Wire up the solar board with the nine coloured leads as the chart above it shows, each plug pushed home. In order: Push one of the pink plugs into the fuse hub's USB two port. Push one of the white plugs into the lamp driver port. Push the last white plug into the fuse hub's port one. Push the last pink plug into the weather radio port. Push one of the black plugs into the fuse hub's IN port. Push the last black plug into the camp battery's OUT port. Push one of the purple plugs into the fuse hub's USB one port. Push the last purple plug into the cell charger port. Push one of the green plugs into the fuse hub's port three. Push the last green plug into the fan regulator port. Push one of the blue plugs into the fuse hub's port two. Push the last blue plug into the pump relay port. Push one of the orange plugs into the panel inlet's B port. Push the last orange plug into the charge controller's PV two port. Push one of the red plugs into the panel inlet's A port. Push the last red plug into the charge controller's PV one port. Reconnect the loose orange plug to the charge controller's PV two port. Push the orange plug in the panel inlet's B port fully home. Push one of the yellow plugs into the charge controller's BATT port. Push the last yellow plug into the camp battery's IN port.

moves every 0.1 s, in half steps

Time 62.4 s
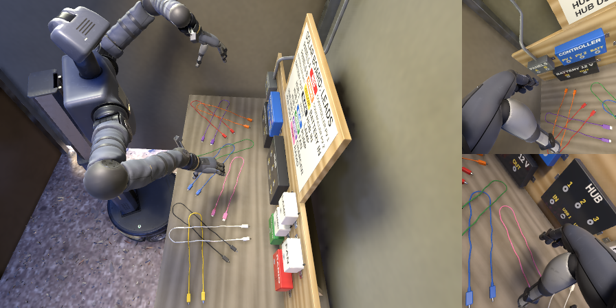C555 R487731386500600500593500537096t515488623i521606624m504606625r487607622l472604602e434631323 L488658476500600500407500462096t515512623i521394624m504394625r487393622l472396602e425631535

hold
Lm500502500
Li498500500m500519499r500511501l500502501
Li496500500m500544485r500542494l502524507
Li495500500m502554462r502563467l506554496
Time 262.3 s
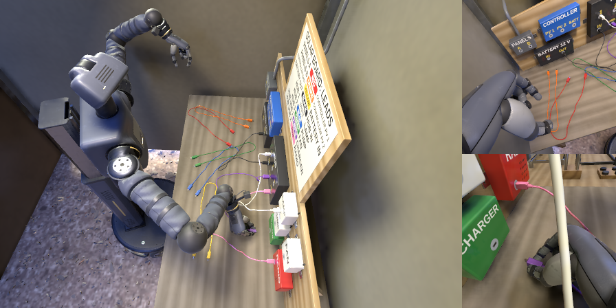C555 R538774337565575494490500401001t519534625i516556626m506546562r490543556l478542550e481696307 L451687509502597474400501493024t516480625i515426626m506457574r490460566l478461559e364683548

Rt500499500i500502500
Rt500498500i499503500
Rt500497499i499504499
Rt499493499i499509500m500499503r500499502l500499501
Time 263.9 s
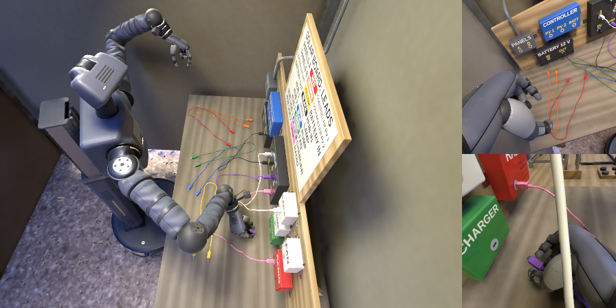C555 R538774337565575494490500401011t516529624i515566625m507543572r490541564l479539558e481696307 L451687509502597474400501493024t516480625i515426626m506457574r490460566l478461559e364683548

Rt499496501m499500502r500500502l500500501
R500500500500506500500
R501502502500516500500
R502502503500524500500t499498500
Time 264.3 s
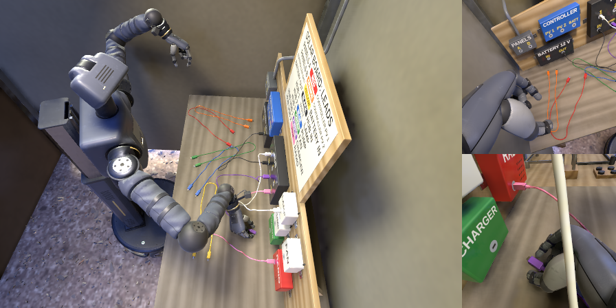C555 R538773337565575490485501401014t515526625i515567625m506543574r490541566l478539559e482696309 L451686509502597474400501493024t516480625i515426626m506457574r490460566l478461559e364683548

R502502503500528500500
R502502503500528500500e522504531
R501502502500526500500
R502502499500520500500
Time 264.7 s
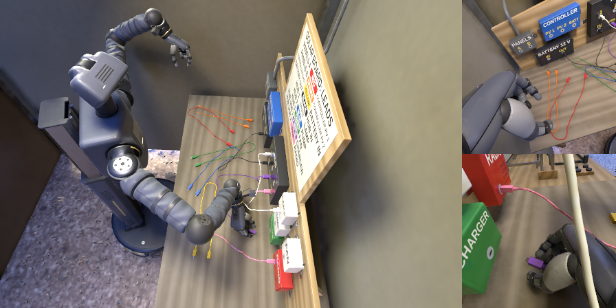C555 R538773337562575479467501405015t515525624i515567625m506543574r490541566l478539559e486697315 L451686509502597474400501493024t516480625i515426626m506457574r490460566l478461559e364683548

hold
Rt499501500
hold
hold
Rt500506500i500496500
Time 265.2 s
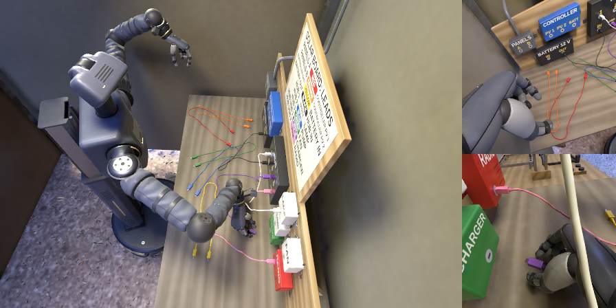C555 R538773337561575475461501408015t515525625i515567625m506543574r490541566l478539559e487697316 L451687509502597474400501493024t516480625i515426626m506457574r490460566l478461559e364683548

R502504499
Rt500506500i500496500
Rt499505500i500496500
Rt499505500i500495500
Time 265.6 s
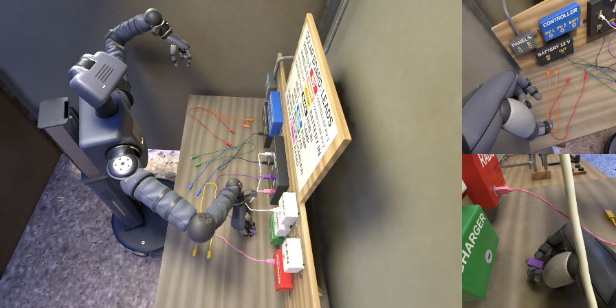C555 R538774337561575475461501408007t516532625i516563626m506543574r490541566l478539559e487697316 L451687509502597474400501493024t516480625i515426626m506457574r490460566l478461559e364683548

Rt499506500i500495500
Rt498506500i500494500
Rt498502500
Rt500513495i502487495m500500499r500500499l501500499
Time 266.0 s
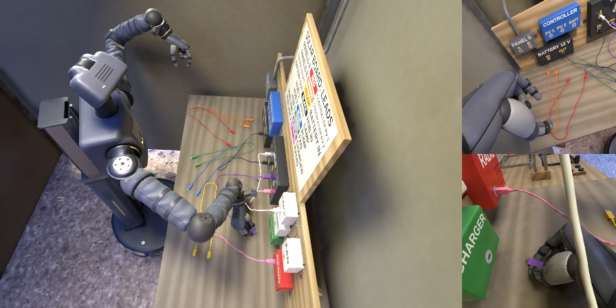C555 R538773337561575475461501408003t516534626i516560627m506543574r490541566l478539559e487697316 L451687509502597474400501493024t516480625i515426626m506457574r490460566l478461559e364683548

Rt501524489i504476489m500500497r500500497l501500497
R503502501501498502500t503533484i506469484
R503486498501494502500m501500497r500500497l501500497
R505472497501490502500i501470484m501500497r500500497
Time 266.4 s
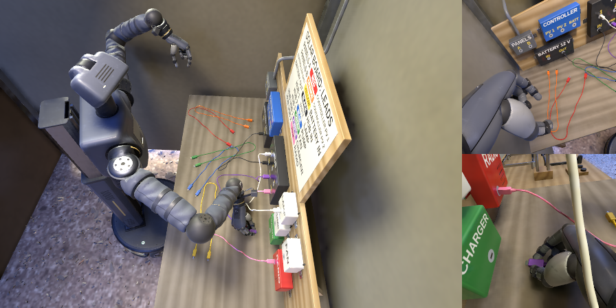C555 R539772337561576477464501407000t513536624i517558625m506543571r490541562l479539556e486697315 L452687509502597474400501493024t516480625i515426626m506457574r490460566l478461559e364683548

R508468495501480502500t506528487i504473486m500500497l500500498
R513474494499472503500t506521492i502480492m500500497r500500497l500500498
R519478492499470503500t506515495i502486495m500500497l500500498
R524480494501470504500m500500497r500501497l500501498
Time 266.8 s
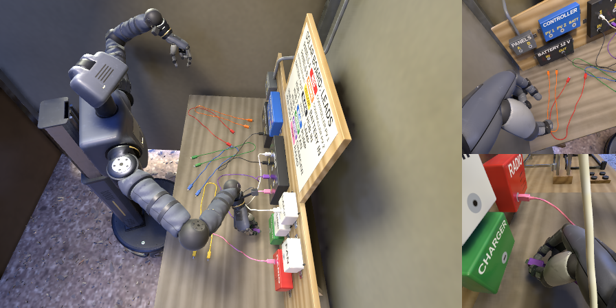C555 R542766336563577489482500402001t517536624i516559626m507544567r490540559l479539553e482693309 L451687509502597474400501493024t516480625i515426626m506457574r490460566l478461559e364683548

R528486496501480502500t503515495m500500497l500501498
R531492496500490500500t501515495m500500497r500501498
R523498499500496500500
Rm500501498r499501499l500501499
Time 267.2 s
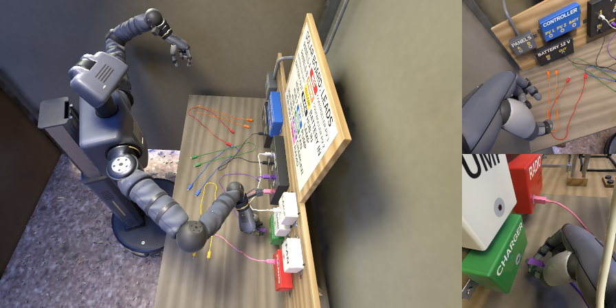C555 R547765336563578494490501401001t517535624i516559626m507544564r490541557l479540552e480692307 L451687509502597474400501493024t516480625i515426626m506457574r490460566l478461559e364683548

hold
hold
hold
R507494500
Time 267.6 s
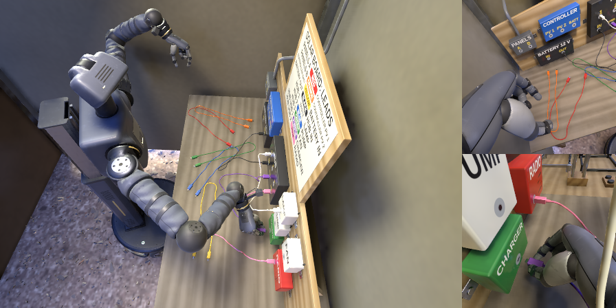C555 R547765336563578494490501401001t517535624i516559626m507545563r490542556l478541551e481692307 L451687509502597474400501493024t516480625i515426626m506457574r490460566l478461559e364683548

R516490502t501516494i503484494r500501499
R516490502
R510496501
R507500500
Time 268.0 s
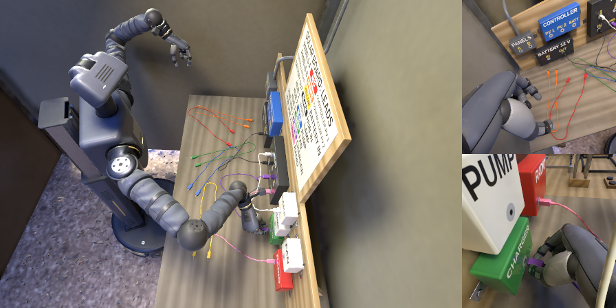C555 R550764336563578494490501401001t517536624i517559626m507545563r490543556l478541551e481691308 L451687509502597474400501493024t516480625i515426626m506457574r490460566l478461559e364683548

R506500498500502500500
R507502500500504500500
R508504502500504500500t501517494i502482493
Rt502521492i503479491
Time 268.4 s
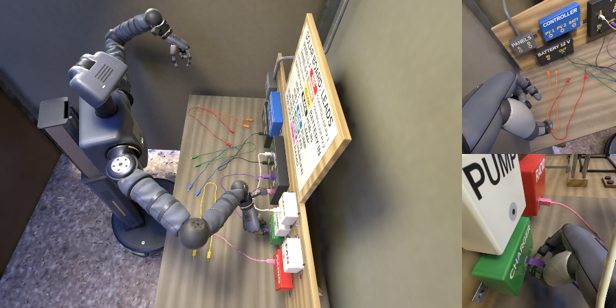C555 R551764336562578493488501401001t516536624i516559626m507545563r490543556l478541551e482692309 L451686509502597474400501493024t516480625i515426626m506457574r490460566l478461559e364683548

Rt503524490i504475489
Rt504527488i506472487
Rt504530486i505469484
R507502503t505533484i506467482
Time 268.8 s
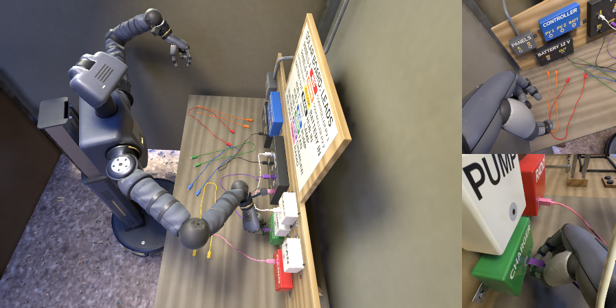C555 R551764336562578493487501401000t516537624i516559625m507545563r490543556l478541551e482692309 L451687509502597474400501493024t516480625i515426626m506457574r490460566l478461559e364683548

hold
R504502499500500500500
R507504500500502500500
R510504501500504500500
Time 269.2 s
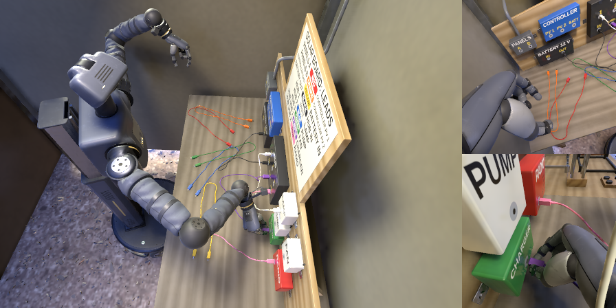C555 R551764336562578492486500401000t516537624i516559625m507545563r490543556l478541551e483692310 L451686509502597474400501493024t516480625i515426626m506457574r490460566l478461559e364683548

R511504502500504500500
R512506504
R513506501500502500500
hold
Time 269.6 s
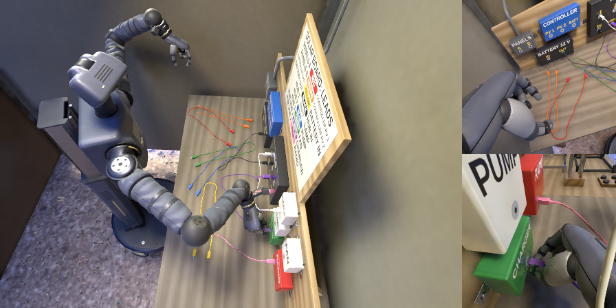C555 R552764336562578490484500401000t515537624i516559625m507545563r490543556l478541551e484692311 L451686509503597474400501493024t516480625i515426626m506457574r490460566l478461559e364683548

hold
hold
R511504502
R514506503500502500500
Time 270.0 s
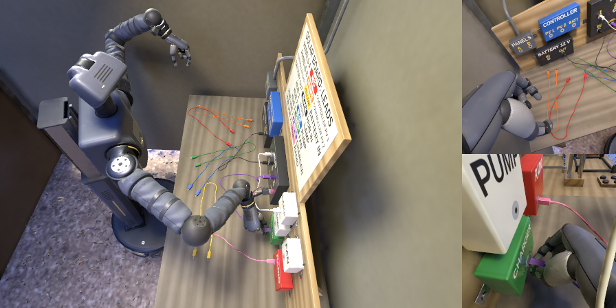C555 R552764336562578490484500401000t515537624i516559625m507545563r490543556l478541551e484692312 L451686509503597474400501493024t516480625i515426626m506457574r490460566l478461559e364683548

R515506505502504499500
R518506505502504499500
R519504504500504500500
R522502505500504500500
